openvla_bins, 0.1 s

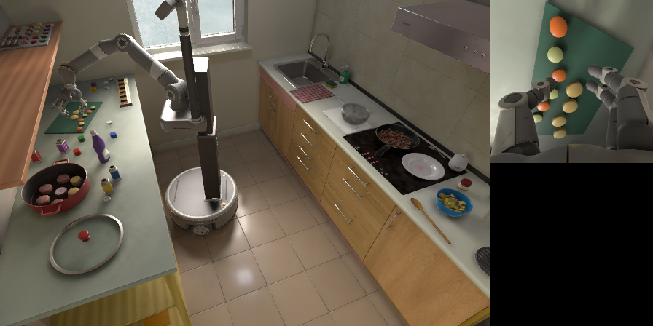R -1126 -336 1863, -21 79 58, -92 4 -39, 56, tips 0 -41 176, 30 39 178, 0 39 178, -30 125 157. Base. Camera 1122, 0 -73 -68

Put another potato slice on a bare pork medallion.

120 118 141 130 134 127 95 128 128 128 128 128 128 128 128 128 128 128 128 128 128 128
